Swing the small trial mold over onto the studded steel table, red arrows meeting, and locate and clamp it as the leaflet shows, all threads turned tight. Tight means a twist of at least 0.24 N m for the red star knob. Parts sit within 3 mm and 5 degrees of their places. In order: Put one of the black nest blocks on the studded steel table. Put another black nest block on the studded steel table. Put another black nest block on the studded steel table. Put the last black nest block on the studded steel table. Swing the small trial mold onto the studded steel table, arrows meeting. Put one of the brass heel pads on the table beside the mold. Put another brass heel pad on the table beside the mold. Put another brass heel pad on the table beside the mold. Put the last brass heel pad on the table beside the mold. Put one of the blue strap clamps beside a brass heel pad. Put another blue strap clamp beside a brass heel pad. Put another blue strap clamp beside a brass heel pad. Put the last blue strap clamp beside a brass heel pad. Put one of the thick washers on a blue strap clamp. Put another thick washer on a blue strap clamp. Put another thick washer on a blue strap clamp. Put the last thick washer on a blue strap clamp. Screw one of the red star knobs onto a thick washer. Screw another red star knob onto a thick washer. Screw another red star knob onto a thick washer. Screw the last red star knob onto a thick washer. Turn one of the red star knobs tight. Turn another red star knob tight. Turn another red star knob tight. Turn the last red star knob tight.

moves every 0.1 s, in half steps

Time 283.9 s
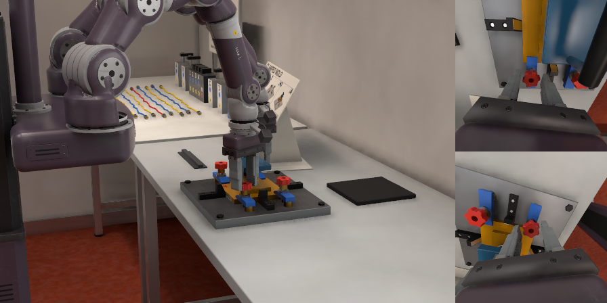C515 R509630659500600500436500423042e485511638 L521629710500600500403500474042e475519701

R498500498500380500500 L498498498500384500500
R498498498500388500460 L498498498500390500460
R498498500500430500460 L498498498500430500460
R498498500500474500466 L498498498500474500467
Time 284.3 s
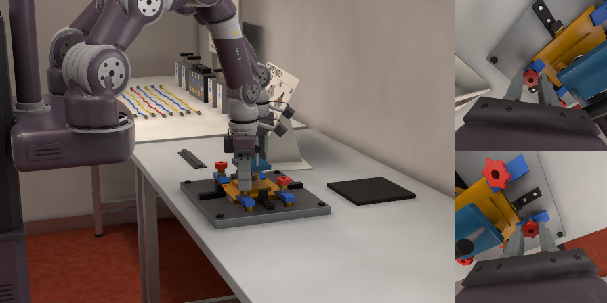C515 R509630659500600500505500400031e485511638 L521629710500600501445501417032e475520700

hold
hold
hold
R500498500502548498500 L496498498500550500500
